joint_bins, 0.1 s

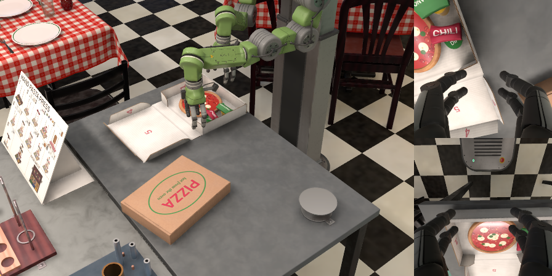R joints -35 -49 73 96 113 151 60, 324 -48 86, 13 1 -99, -2 100 0, 99, tips 18 -57 147, 18 58 147, -18 58 147, -18 -58 147. L joints -4 11 72 21 47 -130 -58, 589 159 97, 0 0 -100, 32 95 0, 59, tips 18 37 147, 18 -38 146, -18 -38 146, -18 38 147. Torso joints 677. Base. Camera 1401 1438 1241, -43 -64 -63, -82 58 -3

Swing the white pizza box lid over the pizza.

128 129 125 129 129 127 129 201 128 128 128 128 128 128 128 128 128 128 128 128 131 134 120 130 124 138 128 109 128 124 128 128 132 128 128 132 128 128 124 128 128 128 128 128
